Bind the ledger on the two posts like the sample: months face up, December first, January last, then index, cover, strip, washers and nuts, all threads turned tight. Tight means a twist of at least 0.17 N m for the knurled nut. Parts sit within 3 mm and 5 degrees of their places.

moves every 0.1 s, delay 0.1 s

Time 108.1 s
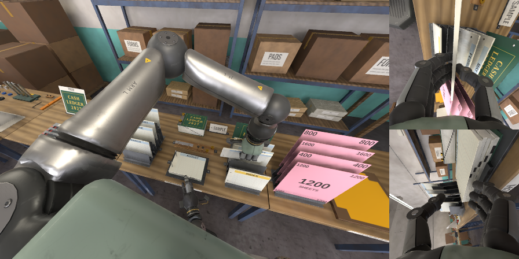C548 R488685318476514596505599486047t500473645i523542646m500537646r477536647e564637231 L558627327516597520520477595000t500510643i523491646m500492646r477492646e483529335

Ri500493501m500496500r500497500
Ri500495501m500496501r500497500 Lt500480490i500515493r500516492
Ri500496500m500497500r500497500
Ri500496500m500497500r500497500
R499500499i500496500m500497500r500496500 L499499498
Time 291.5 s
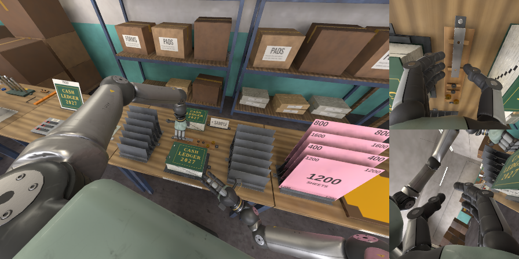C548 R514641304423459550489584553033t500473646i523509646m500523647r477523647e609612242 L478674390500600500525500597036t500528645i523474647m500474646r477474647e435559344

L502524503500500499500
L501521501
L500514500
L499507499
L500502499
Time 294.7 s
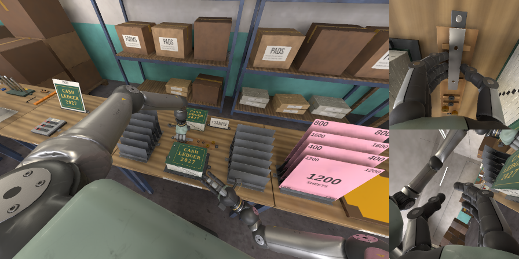C548 R514641304423459550489584553033t500473646i523509646m500523647r477523647e609612242 L479684392500600500525500597021t500521645i523482647m500482646r477482646e440567344

L500467500500506500500
L499455500500509500500
L499452498500511500500
L498458496500513500500
L497468492500515500500
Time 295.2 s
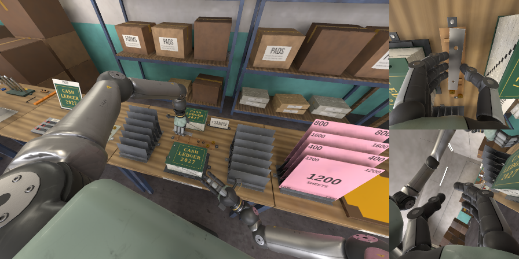C548 R514641304423459550489584553033t500473646i523509646m500523647r477523647e609612242 L479664392501600500540499592021t500521645i523482647m500482646r477482646e434556344

L495482486499516500500
L495492482499518500500
L494498480500519500500e491493497
L494498480500519499500e490490497
L494497480499519499500e490493497
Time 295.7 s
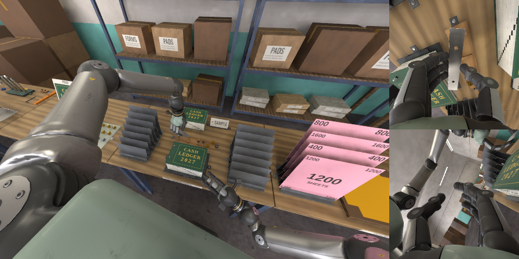C548 R514641304423459550489584553033t500473646i523509646m500523647r477523647e609612242 L476657384501600500568500574021t500521645i523482647m500482646r477482646e427547343

L494498480499518500500t500496499i500503499
L494500479500518500500
L494498480500519499500e484505495
L494498480500519499500
L493498479500519500500
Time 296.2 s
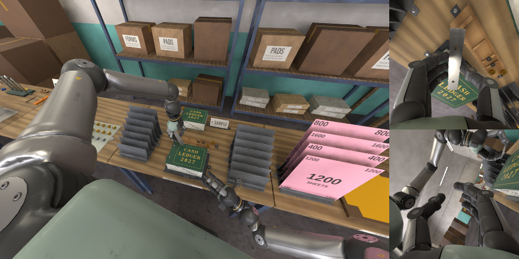C548 R514641304423459550489584553033t500473646i523509646m500523647r477523647e609612242 L473657374502600499589499546021t500521645i523482647m500482646r477482646e418546340

L494498480499519500500
L494498480499519500500
L495498480500518500500
L494498480500518500500e487505495
L494499480500519500500
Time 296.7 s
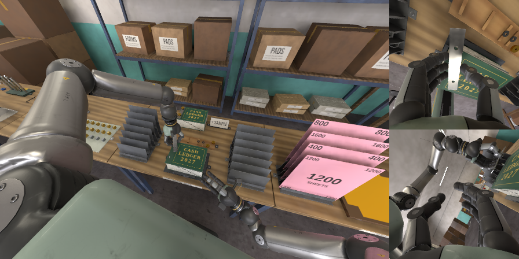C548 R514641304423459550489584553033t500473646i523509646m500523647r477523647e609612242 L469656364501600498599499512021t500521645i523482647m500482646r477482646e412545338

L494500479499519500500
L495501481499518500500e490506496
L495503482500516499500e491510495
L497504487500511499500e495508497
L498504491500507500500
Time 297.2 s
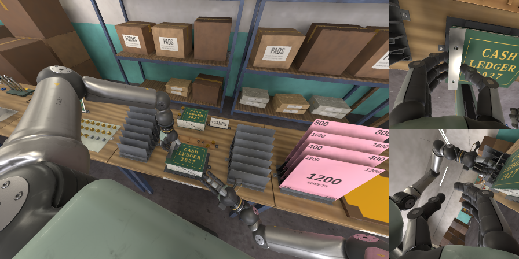C548 R514641304423459550489584553033t500473646i523509646m500523647r477523647e609612242 L466657354501600497598498480021t500521645i523482647m500482646r477482646e405548335

L499502495500504500500
hold
hold
hold
L500500499501500500500
L500502499502500501500
